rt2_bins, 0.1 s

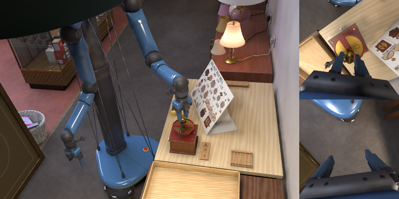R 132 -448 702, 0 0 -100, 98 22 0, 94. L 623 10 1019, 1 0 -100, 18 98 0, 34. Base. Camera 1433 -910 2111, -60 52 -61, 71 70 -10

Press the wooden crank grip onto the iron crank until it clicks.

0 128 128 128 128 128 128 0 128 128 132 128 128 128 163 128 128 128
